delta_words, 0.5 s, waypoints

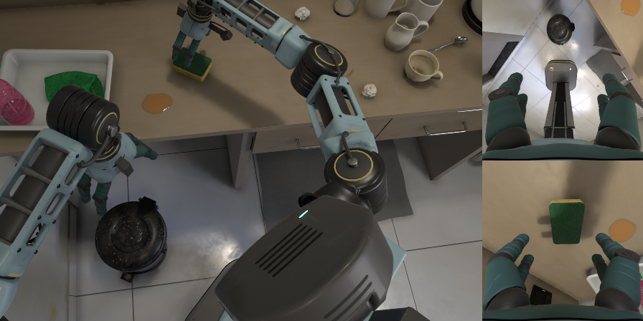R -73 910 696, -19 98 9, -42 0 -91, 97, tips 19 -57 131, 19 56 131, -19 56 131, -19 -56 131. L -170 703 247, 0 100 0, 60 0 80, 112, tips 19 66 131, 19 -66 131, -19 -66 131, -19 66 131. Camera 1847, 6 93 37, 100 -6 0

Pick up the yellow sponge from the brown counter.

R right 3 down 58 near 10 close 13t500508500i500492500m500492500r500508500 L tipaway 0
